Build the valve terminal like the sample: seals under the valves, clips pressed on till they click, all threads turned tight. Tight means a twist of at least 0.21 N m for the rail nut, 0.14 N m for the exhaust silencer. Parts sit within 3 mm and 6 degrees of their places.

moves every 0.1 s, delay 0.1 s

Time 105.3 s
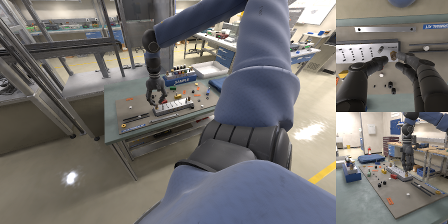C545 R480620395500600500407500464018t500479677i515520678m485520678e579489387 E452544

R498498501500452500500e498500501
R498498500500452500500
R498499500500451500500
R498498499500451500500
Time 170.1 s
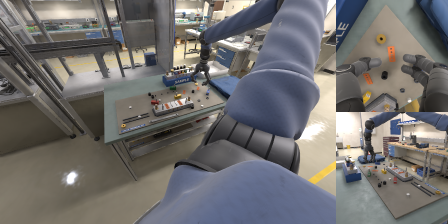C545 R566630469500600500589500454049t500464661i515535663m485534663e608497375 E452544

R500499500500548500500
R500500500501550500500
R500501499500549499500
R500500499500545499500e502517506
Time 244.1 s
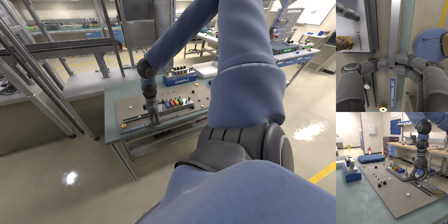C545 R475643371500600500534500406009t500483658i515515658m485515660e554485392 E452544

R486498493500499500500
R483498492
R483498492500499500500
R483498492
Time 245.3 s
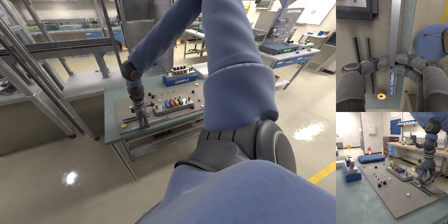C545 R460642365500600500537500407009t500484658i515515658m485515661e538487394 E452544

hold
R499501498t500513493i500491495m500486493
Rt500504498i500497499m500495498
Rt500499500i500501500m500501500
Rt500498500i500502500m500502500
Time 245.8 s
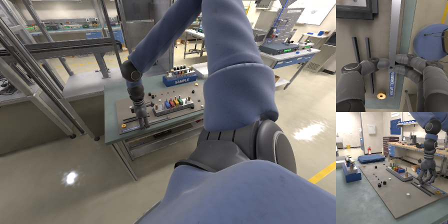C545 R460642365500600500537500407009t500483658i515515658m485515661e537487394 E452544

Rt500496500i500504500m500503500
Rt500496500i500504500m500503500
Ri500502500m500503500
Ri500499500
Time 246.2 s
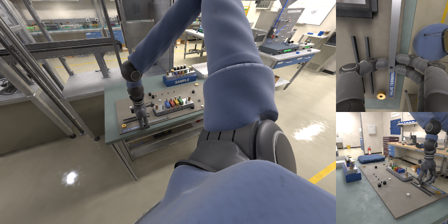C545 R460643365500600500537500407016t500479658i515519658m485517660e537487394 E452544

Rm500503500
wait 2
Rm500500501
R500497499t500496500i500504500m500505500
R500492499i500505501
R502486500t500496501i500505502
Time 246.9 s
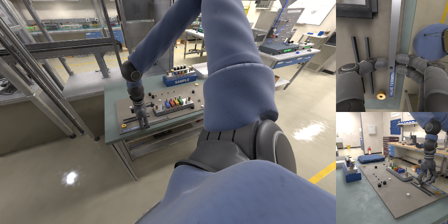C545 R460643365500600500537500407019t500478658i515518658m485521661e537487394 E452544

R510479503m500501500
R521474507i500502501
R532474511
R537478513e558505492
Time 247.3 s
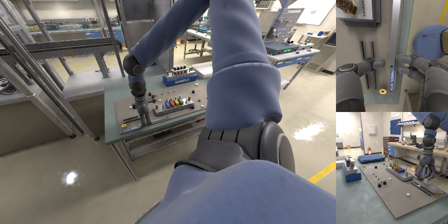C545 R464635367500600500537500407027t500474659i515523660m485525660e548483391 E452544

R530485511e546508494
R519490506e527506496
R508495502
hold
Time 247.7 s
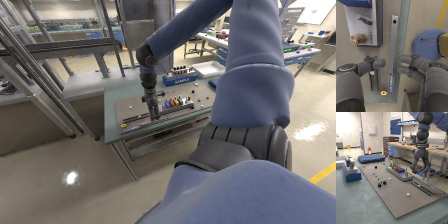C545 R476628371499600499537500407028t500474659i515524660m485524660e566484388 E452544

hold
hold
hold
hold
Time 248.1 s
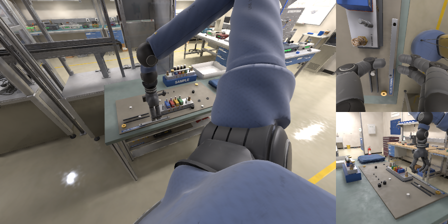C545 R477628372500600500537500407028t500474659i515524660m485524660e567484388 E452544

hold
hold
hold
R500504498
R501510498
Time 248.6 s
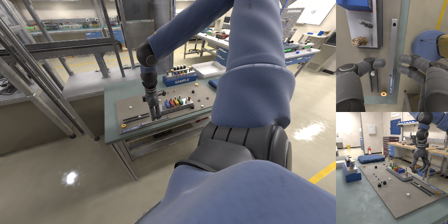C545 R477628371500600500537500407028t500474659i515524660m485524660e567484388 E452544

R501519498
R501524498
R501524498
R501519498
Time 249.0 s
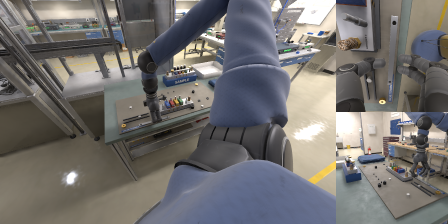C545 R477637371500600500537500407028t500474659i515524660m485524660e563488391 E452544

R501512498
R501508498
R500503499
hold
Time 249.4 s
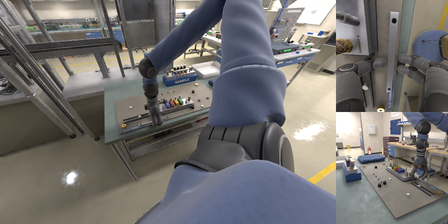C545 R477643371500600500537500407027t500474659i515524660m485524660e561491394 E452544

hold
Rt500505500i500496500m500495500
Ri500495500
Rt500505500m500495500
Rt500503500i500495500m500500499
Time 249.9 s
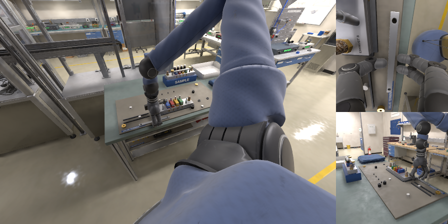C545 R477643371500600500537500407020t500478659i515520660m485522661e561491394 E452544

Rt500503500i500495500m500500499
Rt500498500i500495500
Ri500495500
R500498498t500502499i500498499m500497499
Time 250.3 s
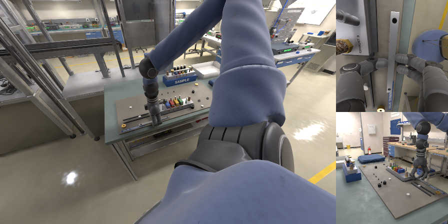C545 R477643371500600500537500407017t500479659i515516660m485522660e561491394 E452544

Rt500510495i500493496m500492496
Rt500516491i500489493m500487494
Rt500515491i500488493m500489494
Rt500514493i500486493m500492497
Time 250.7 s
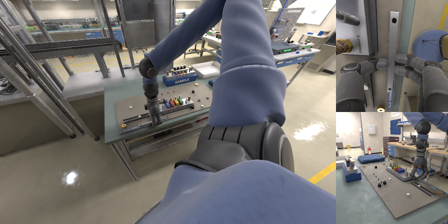C545 R477643371500600500537500407010t500483657i515515659m485515657e561491394 E452544

Rt500515492i500485493m500491497
Ri500485492m500490496
Rt500516491i500484491
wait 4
R500497499
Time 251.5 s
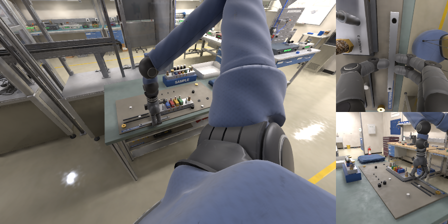C545 R477642371500600500537500407009t500483658i515514660m485515658e561491394 E452544

R500493499
R500489498
R500484499i500484491m500489494
R501476500
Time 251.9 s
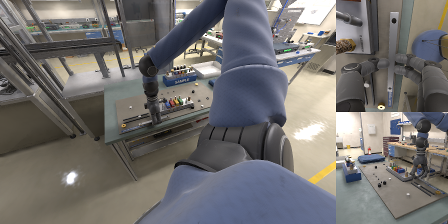C545 R477640371500600500537500407009t500483659i515514660m485515658e562490393 E452544

R505467503
R513461510e536495485
R522460518
R531469526
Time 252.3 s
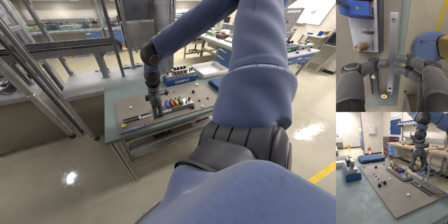C545 R481626374499600500537500407009t500483659i515514660m485515658e572486388 E452544

R538480533500500499500
R541489536
R541492535
R539494533
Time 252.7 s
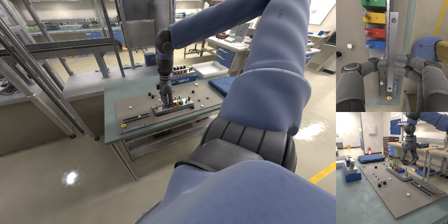C545 R497619388499600499537499407009t500483659i515514660m485514658e596493381 E452544

R536494531501499498500
R527499522
R516505513e510504496
R508506505e503498498
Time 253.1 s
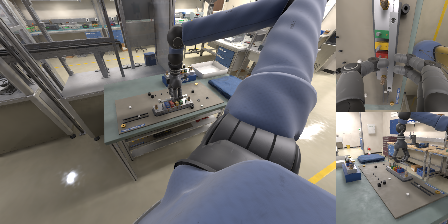C545 R509618399499600499538499407009t500483659i515514660m485514658e610502376 E452544

hold
Ri500485492m500489493
R500497499501500500500
hold
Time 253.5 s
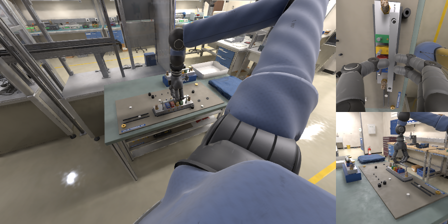C545 R511620400500600499538499407009t500483659i515514660m485514658e610501376 E452544

hold
hold
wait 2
R500501499e499499500
R500504499500501500500e497494499
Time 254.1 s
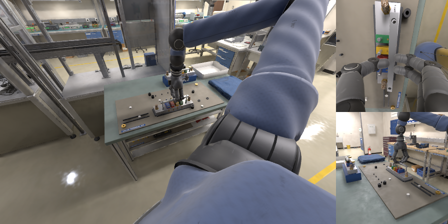C545 R511620401500600500538500407009t500483659i515514660m485514658e610501376 E452544

R500505498e496492499
R500504498e497493499
Re499496499
hold
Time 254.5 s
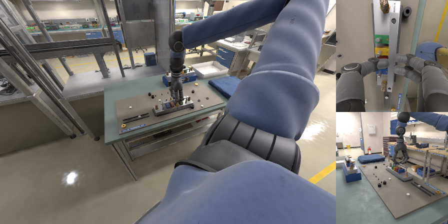C545 R511623401500600500537500407009t500483659i515514660m485514658e608497375 E452544

hold
hold
R500501499
R500504499
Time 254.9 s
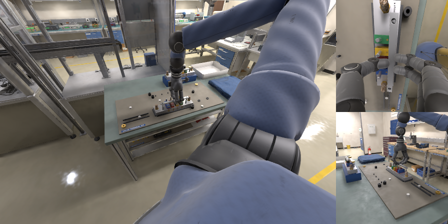C545 R511623401500600500537500407009t500483659i515514660m485514658e608496375 E452544

R500507499
R500507499
R500506499
R500504499
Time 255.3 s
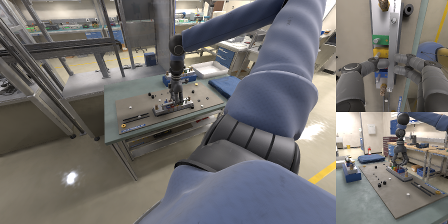C545 R511626401500600500537500407009t500483659i515514660m485514658e607498376 E452544

Ri500486493
hold
hold
R500500499t500510494i500491496m500493496
Rt500502499i500498499m500499499
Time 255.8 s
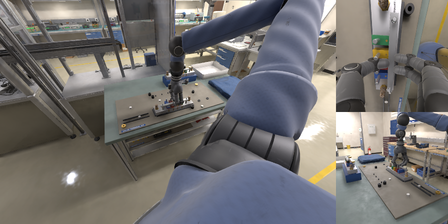C545 R511627401500600500537500407009t500483659i515514660m485514658e607499377 E452544

Rt500499500i500501500m500501500
Rt500497500i500503500m500503500
Rt500495500i500504500m500504500
Rt500495500i500504500m500504500
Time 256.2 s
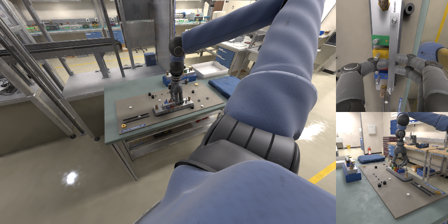C545 R511628401500600500537500407012t500481659i515516660m485516658e607499377 E452544

Ri500503500m500501500
hold
hold
hold
R499491498t500498501i500503500m500502501
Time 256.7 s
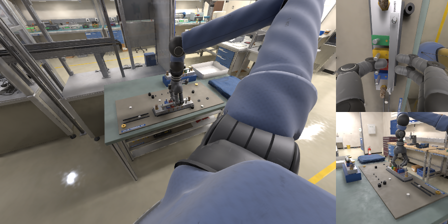C545 R511628401500600500537500407019t500477658i515519660m485518658e607499377 E452544

R498482498t500492500i500509500m500509501
R492470495500498500500m500510502
R484463491500495500500
R471472485500491500500
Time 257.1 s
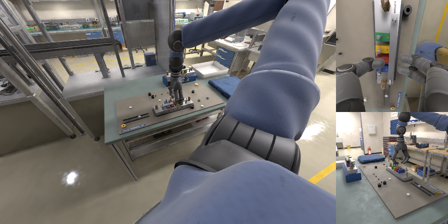C545 R508619399500600500539500408033t500471659i515527660m485526659e607495375 E452544

R461487480500488500500
R456500477500487500500
R456507477500487500500
R455510476499486501500t500501500
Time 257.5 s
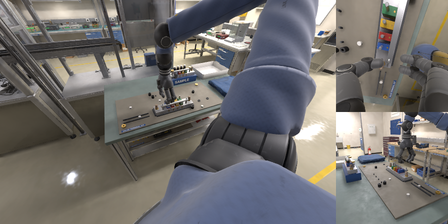C545 R493615392501600501554500416036t500469658i515528660m485528660e592484377 E452544

R452510475499485502500
R450511474499485502500
R449512473500485501500
R449512473500484501500
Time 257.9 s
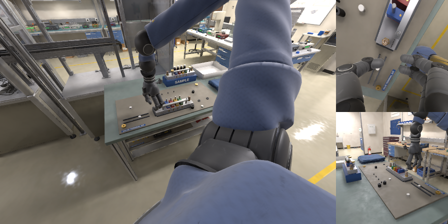C545 R473620382501600500570499429035t500470658i515528660m485528660e567476383 E452544

R449511473499484502500
R450511474499485502500
R451511475499485502500e448509508
R452511476500485502500e457527517
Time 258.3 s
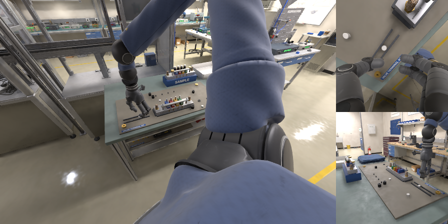C545 R452625371502600500585499447035t500470658i515528660m485528660e539472385 E452544

R454511477500486502500e466541525
R461509480499488501500e471541523
R472506485499492501500e477525512
R483503490500495501500e486510504
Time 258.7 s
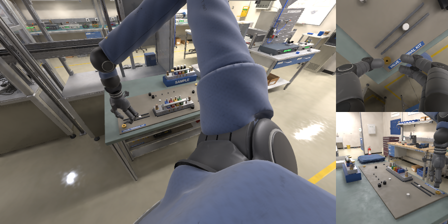C545 R434630362501600500593499464035t500470658i515528660m485528660e521484392 E452544

hold
R499499497
hold
hold
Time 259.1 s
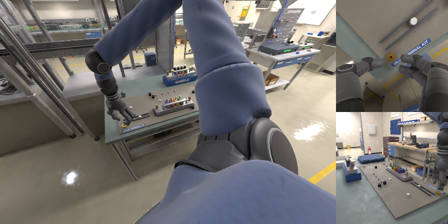C545 R431630361500600500594500467035t500470658i515528660m485528660e517486393 E452544

hold
hold
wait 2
R499503498500497500500
R498509498500493500500
